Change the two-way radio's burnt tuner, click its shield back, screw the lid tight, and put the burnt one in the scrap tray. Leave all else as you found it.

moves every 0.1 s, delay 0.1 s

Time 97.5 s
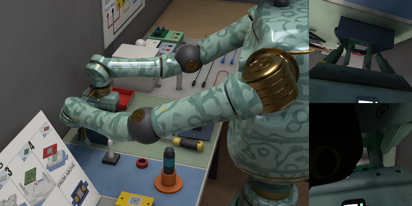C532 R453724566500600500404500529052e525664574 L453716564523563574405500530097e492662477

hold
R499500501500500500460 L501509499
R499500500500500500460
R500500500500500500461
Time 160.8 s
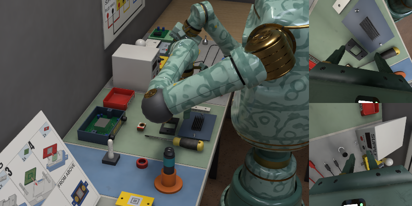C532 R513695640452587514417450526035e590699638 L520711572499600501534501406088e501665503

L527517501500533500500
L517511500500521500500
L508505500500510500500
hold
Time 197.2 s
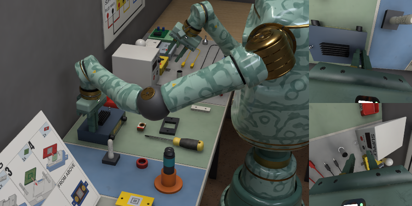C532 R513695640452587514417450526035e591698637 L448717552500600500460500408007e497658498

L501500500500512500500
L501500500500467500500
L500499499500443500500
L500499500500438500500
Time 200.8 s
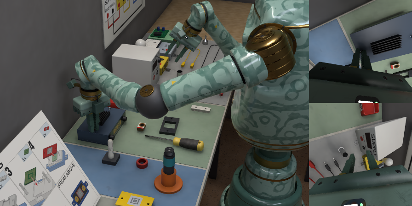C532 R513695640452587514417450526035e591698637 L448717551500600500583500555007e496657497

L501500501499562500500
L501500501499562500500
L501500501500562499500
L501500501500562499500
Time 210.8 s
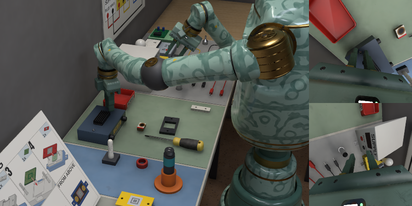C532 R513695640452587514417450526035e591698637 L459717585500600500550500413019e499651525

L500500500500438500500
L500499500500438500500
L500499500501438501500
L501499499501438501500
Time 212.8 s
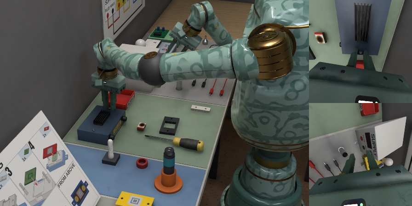C532 R513695640452587514417450526035e591699637 L459717585500600500412500547019e497648525

L501500499500561500500e500501498
L501500500500562500500
L500499500500562500500
L501500500500562500500
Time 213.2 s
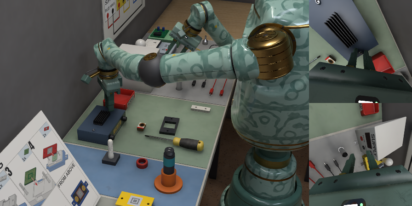C532 R513695640452587514417450526035e591698637 L459717584500600500472500596019e498648524

L500500500499562500500
L500500500499562500500
L500500500500562500500
L500500500500562500500e500500499
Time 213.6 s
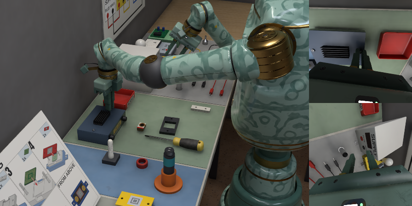C532 R513695640452587514417450526035e591698637 L459717584500600500558500582008e498650524

L500500500500562500500
L500500500499561500500
L500500500499561500500
L501500500500562500500
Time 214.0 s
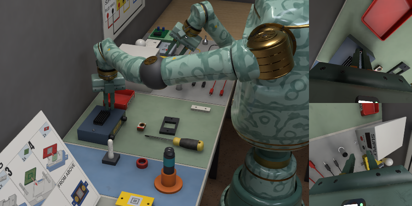C532 R513695640452587514417450526035e591698637 L459717584500600500600500506008e498650524

L501500500500562500500
L501500500500562500500
L501500500500562500500e500499500
L501500500500562500500
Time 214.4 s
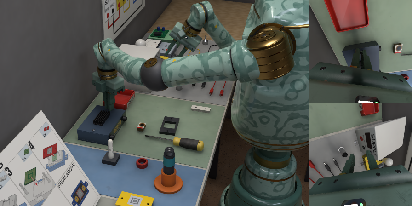C532 R513695640452587514417450526035e591698637 L459717584500600500567500426008e499652524

L501500500499562500500
L501500500499562500500
L501500500499562500500
L501500500500562500500
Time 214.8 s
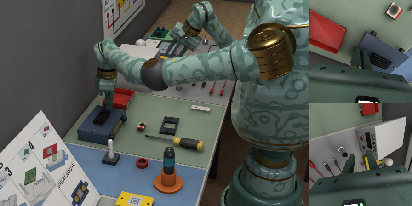C532 R513695640452587514417450526035e591698637 L459717584500600500484500401008e499652525

L501500500500562499500
L501500499499553499511
L501500499500512500500e498498499
L501500499500467500500
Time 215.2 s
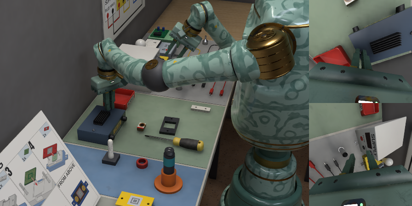C532 R513695640452587514417450526035e591698637 L459717585500600500415500447008e500653525

L500499500500443500500
L500499500500438500500
L500499500501438501500
L500499500501438501500
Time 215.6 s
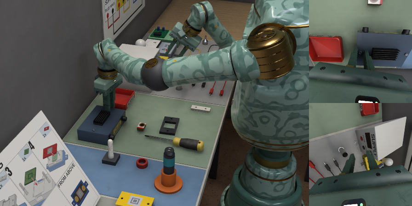C532 R513695640452587514417450526035e591698637 L459717584500600500463500407019e499652525

L500500500500438500500e499496500
L500500500500438500500
L500499500500438500500
L501499499501438500500
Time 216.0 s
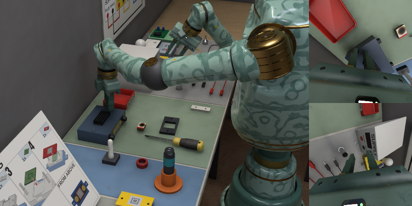C532 R513695640452587514417450526035e591698637 L459718585499600500550500413019e499651525

L501499499501438500500
L501500500501438500500
L500499500500439500500e499495501
L501499500500439500500
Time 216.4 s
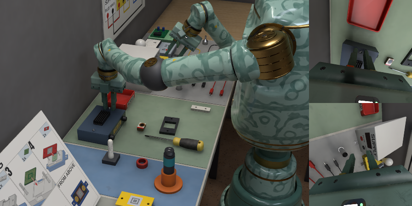C532 R513695640452587514417450526035e591698637 L459717584499600501599501485019e499651524

L500499500500438500500
L500500500501438500500
L500499500501438500500
L501499499501438500500e497497499
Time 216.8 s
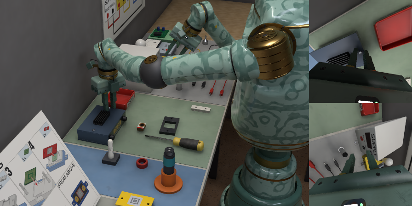C532 R513695640452587514417450526035e591698637 L459717585500600500574500568019e498650525

L501499499500438500500
L500500500500438500500
L500500501501438500500
L500499500501439500500e498495499
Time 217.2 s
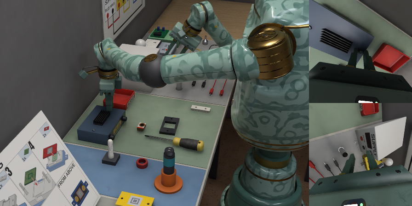C532 R513695640452587514417450526035e591698637 L459717584500600500493500600019e498649525

L500499499501438500500
L500499499500446500481
L501500500500488500500
L501499500500533500500
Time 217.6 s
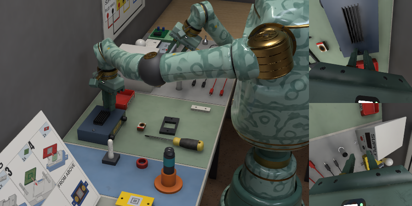C532 R513695640452587514417450526035e591698637 L459717584500600500420500560019e497647524

L501499500500557500500
L501499500500562500500
L501500500500562500500
L501500500499562500500e500500501
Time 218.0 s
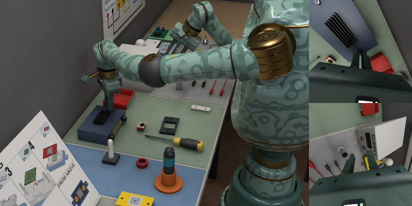C532 R513695640452587514417450526035e591698637 L459717584500600500461500592008e498649524

L501500500499562500500
L501500500499562500500
L501500500499562500500
L501500499499562500500
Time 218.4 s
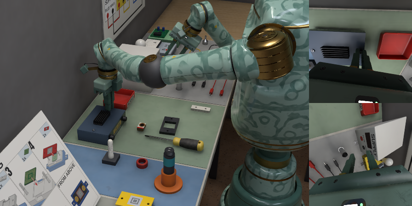C532 R513695640452587514417450526035e591699637 L459717584500600500558500582008e498650524

L501500499499562500500
L501500499499562500500
L501500499499562500500
L501500499499562500500e500499501
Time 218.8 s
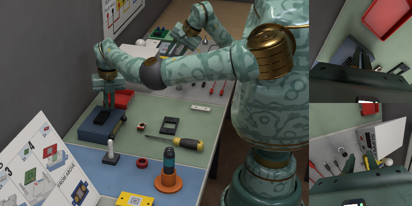C532 R513695640452587514417450526035e591699637 L459717585499600500600501506008e498651524

L500500499499562500500
L500500499499561499500
L500500499499561500500
L500500499500562500500
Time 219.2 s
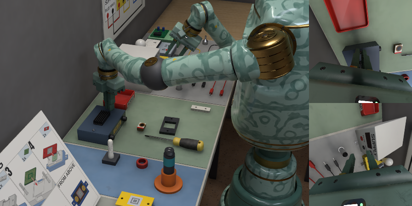C532 R513695640452587514417450526035e591698637 L459717585500600500567500426008e499651525

L500500499500562500500
L500500500499562500500
L500500500499562500500
L500500500500562500500e499499499
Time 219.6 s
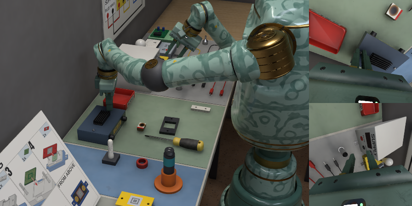C532 R513695640452587514417450526035e591698637 L459717584500600500484500401008e499652525

L500500500500562500500
L500500500500558500500
L500500500500537500500
L500500500500514500500
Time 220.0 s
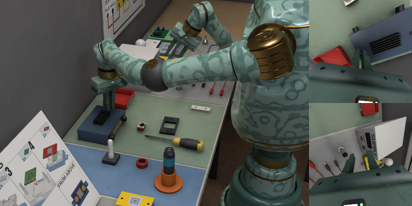C532 R513695640452587514417450526035e591698637 L459717584500600500414500449008e499653525

hold
hold
L500500500500475500511
L500500500500450500500
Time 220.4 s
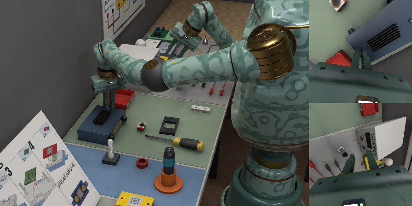C532 R513695640452587514417450526035e591698637 L459717584500600500408500461008e499653525

L500499500500439501500
L501499500501438501500e498497498
L501499500501438500500
L500499500500438500500
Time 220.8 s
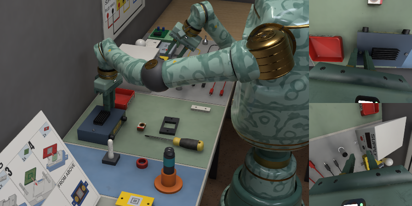C532 R513695640452587514417450526035e591698637 L459718584500600500463500407019e499652524

L500500500500438500500
L500500500500438500500
L501499500501438500500e497497498
L501499500501438500500
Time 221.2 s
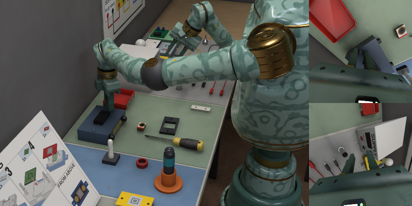C532 R513695640452587514417450526035e591698637 L459717584500600500550500413019e499652525

L500499499500439500500
L500500499500439500500
L501500500500438500500
L501499500500438500500
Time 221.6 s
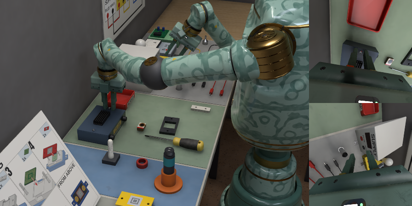C532 R513695640452587514417450526035e591698637 L459717584500600500599500484019e499651524

L500499500500438500500e499494499
L500499499500438500500
L500499499501438500500
L501500500501438500500
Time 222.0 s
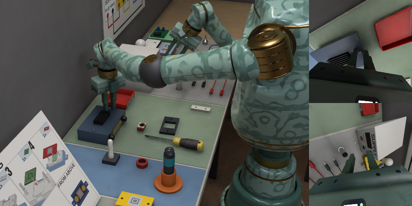C532 R513695640452587514417450526035e591698637 L459717584500600500574500568019e498649525

L501500500500438500500
L501499500500439500500
L500499500501438500500
L500499500501438501500e498495499
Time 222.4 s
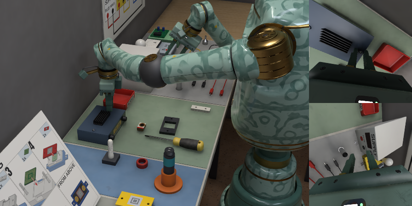C532 R513695640452587514417450526035e591698637 L459717584500600500493500600019e498649524

L500499500500438500500
L500499500500447500481
L501500500500488500500
L500500499500533500500
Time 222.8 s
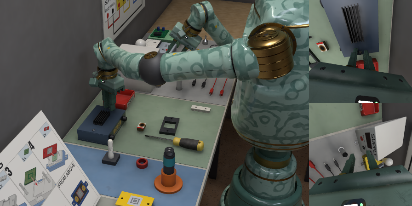C532 R513695640452587514417450526035e591698637 L459717584500600500420500560014e498647525

L500500499500557500500
L500500499500562500500
L500500500500562500500
L500500500499562500500e500500500
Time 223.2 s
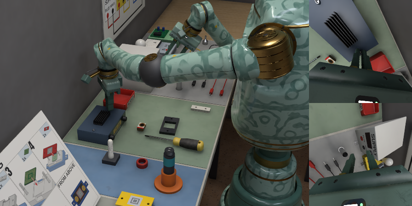C532 R513695640452587514417450526035e591698637 L459717584500600500473500596008e498649524

L500500500499561500500
L500500500499561500500
L500500500500562500500
L500500500500562500500
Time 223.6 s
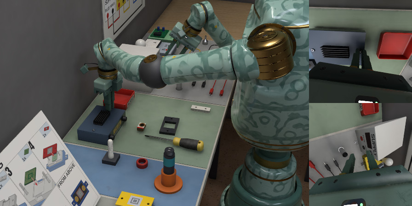C532 R513695640452587514417450526035e590699637 L459717584500600500557500582008e498650524

L500500500500562500500
L500500500500562500500
L500500500499562500500e501499501
L501500500499562500500
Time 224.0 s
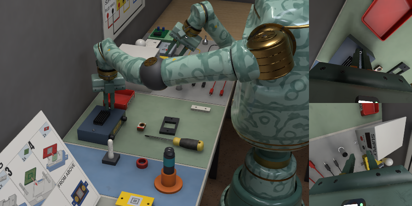C532 R513695640452587514417450526035e591699637 L459717584500600500600500506008e498651524

L501500500500562500500
L501500500500562500500
L501500500500562500500
L501500500499562500500
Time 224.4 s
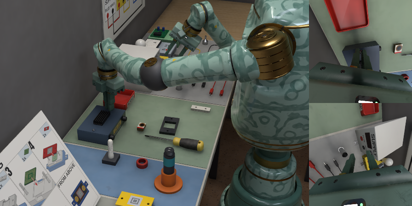C532 R513695640452587514417450526035e591699637 L459717584500600500567500426008e499652524

L501500500499562500500
L501500500500562500500e500499500
L501500500500562500500
L501500500499561500500
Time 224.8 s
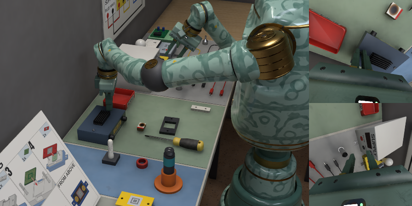C532 R513695640452587514417450526035e591698637 L459717584499600500484500401008e499652524

L501500500499562500500
L501500499499554499511
L501500499500512499500
L501500499500467500500
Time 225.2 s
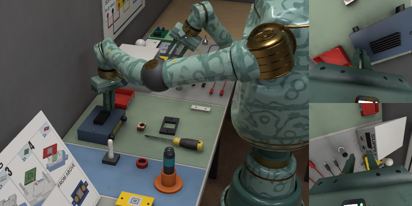C532 R513695640452587514417450526035e591698637 L459717585499600500415500448008e500653525

L500499500501443500500e498497499
L500499500501438500500
L500499500500438500500
L501500500500438500500
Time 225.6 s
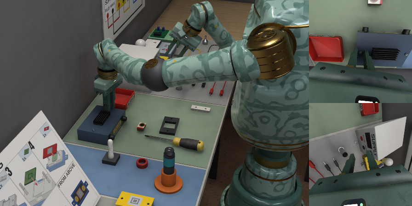C532 R513695640452587514417450526035e591698637 L459717584500600501463500407019e499652524

L500499500500438500500
L500499500500438500500e499497499
L500499500500438500500
L500500500500438500500
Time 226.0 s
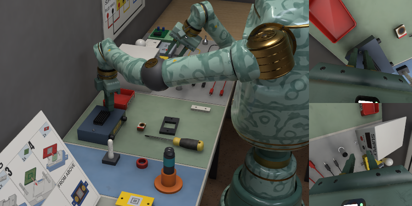C532 R513695640452587514417450526035e591698637 L459717584500600500550500413019e499652525

L501500499500438500500
L501499500500438500500
L501499500500438500500e499496500
L500499500501438501500
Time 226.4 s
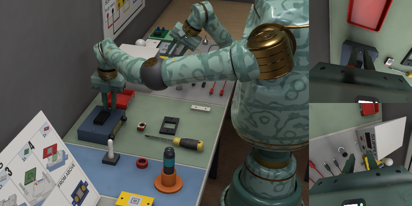C532 R513695640452587514417450526035e591698637 L459717584500600500599500485019e499651525

L500499499500438501500
L500499499501438500500
L500499500501439500500e498496500
L500500500501439500500
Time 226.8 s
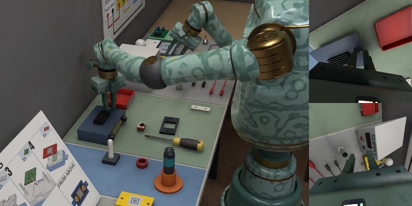C532 R513695640452587514417450526035e591698637 L459717584499600500581501559019e498650524

L501500500500438500500
L501500500500438500500
L501499500501438500500
L500499500501438500500e498495499
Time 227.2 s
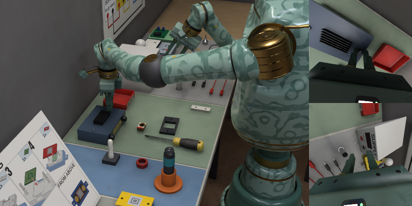C532 R513695640452587514417450526035e591698637 L459717584500600500493500600019e498649525

L500499500501438500500
L500499500500443500500
L501500499500463500500
hold
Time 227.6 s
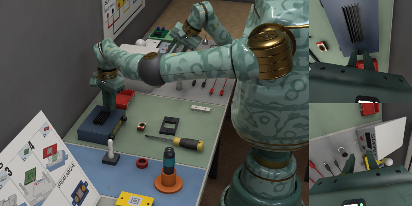C532 R513695640452587514417450526035e591698637 L459717584500600500419500559019e497648524

hold
L500499500500500500500
hold
L500499501500504500481
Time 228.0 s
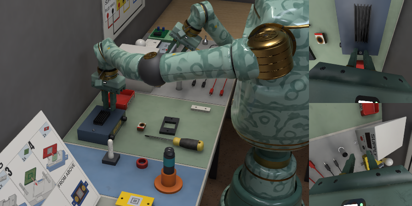C532 R513695640452587514417450526035e591698637 L459717584500600500412500548019e497648524

L500500500500525500500
L501500500500548500500
L501500499500560500500
L501500499500561500500
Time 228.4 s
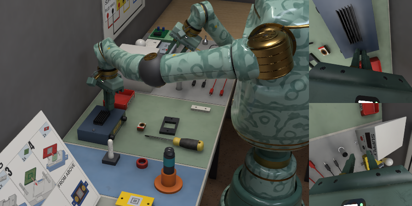C532 R513695640452587514417450526035e591698637 L459717584500600500442500582007e498648524

L500500500499562500500e501500501
L500500500499562500500
L500500500499562500500
L500500500500562500500
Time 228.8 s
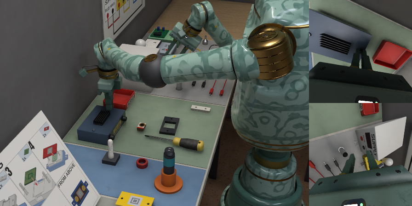C532 R513695640452587514417450526035e591699637 L459717584500600500528500596007e498649524

L501500500500562500500
L501500500499561500500
L501500500499562500500
L501500500499562500500e501499501
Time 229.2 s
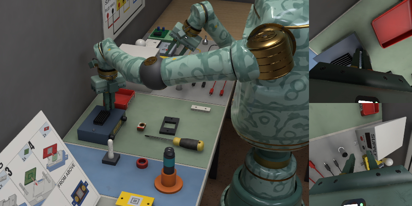C532 R513695640452587514417450526035e591699637 L459717584500600500592500539007e498651524

L501500500500562500500
L501500500500562500500
L501500500499562500500
L501500500499562500500
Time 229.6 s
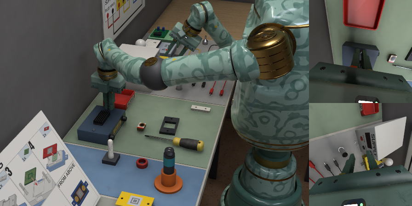C532 R513695640452587514417450526035e591698637 L459717584499600501588501452007e499651524

L501500500499562500500
L501500500500562500500
L501500500500562499500
L501500500499561499500e500499501
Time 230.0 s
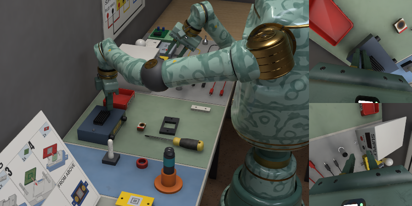C532 R513695640452587514417450526035e591698637 L459717584499600501517501401007e499652524

L501500500499561500500
L501500499500562500500
L501500499500562500500
L501500499499558500500
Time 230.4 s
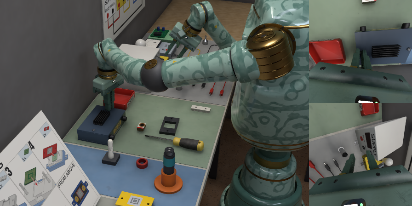C532 R513695640452587514417450526035e590699637 L459717585500600500434500425007e499653524

L501500499499537500500
L501500499500514500500
hold
hold
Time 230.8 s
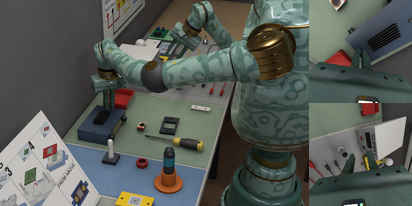C532 R513695640452587514417450526035e590699638 L459717585499600500408499460007e499653524

R500500494501497499493 L501500499500500499513
R500502486501494497500
R499504475503490495500 L501497499
R498506465504485493500 L500493499
